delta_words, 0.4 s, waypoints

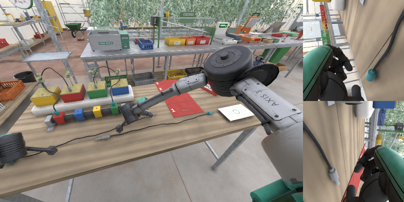R 2 446 453, 68 66 33, -43 -1 90, 15, tips 17 26 107, 17 68 108, 6 43 74, -10 40 66, -22 39 59. L -542 446 195, -67 67 -32, 44 1 -90, 17, tips 17 -24 106, 17 -69 108, 6 -43 74, -10 -40 66, -21 -39 60. Base. Head -16 35. Camera 1351, 1 64 77, 100 -2 0

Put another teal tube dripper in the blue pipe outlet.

R left 7 down 43 near 6 tipaway 0t500499500i500501500m500500500r500500500l500500500 L left 6 down 44 near 1 cw 1t500500500i500500500m500500500r500500499l500500500 B500500500
